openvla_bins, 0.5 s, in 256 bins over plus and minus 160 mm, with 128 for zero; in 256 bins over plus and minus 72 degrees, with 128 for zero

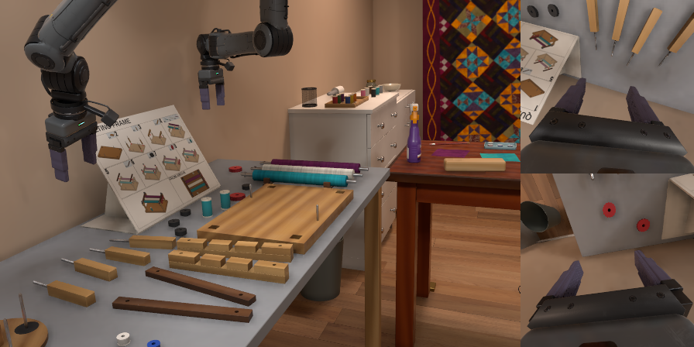R -167 -248 1823, 6 96 26, -42 26 -87, 94. L -390 -16 1082, -10 85 53, -42 45 -79, 74. Base. Camera 1262, -6 -96 -26

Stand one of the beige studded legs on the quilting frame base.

128 128 128 128 128 128 255 153 191 148 104 140 102 126 128 128 128
